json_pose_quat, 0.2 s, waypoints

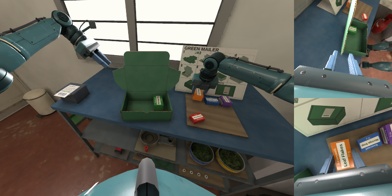R 583 -299 892, 25 -9 -96, -31 -95 1, 46. L 601 198 1058, -1 -64 -76, -100 0 1, 32. Base. Head 0 40. Camera 115 0 1248, 76 0 -64, 0 -100 0
{"right": {"position": [0.583, -0.299, 0.892], "rotation": [0.026, 0.979, -0.157, 0.130], "gripper": 0.046}, "left": {"position": [0.601, 0.198, 1.058], "rotation": [0.244, 0.664, -0.664, 0.240], "gripper": 0.032}, "base": [0.000, 0.000, 0.000], "head": [-0.001, 0.700]}

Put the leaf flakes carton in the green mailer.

{"right": {"position": [0.568, -0.279, 0.945], "rotation": [0.020, 0.982, -0.133, 0.130], "gripper": 0.035}}
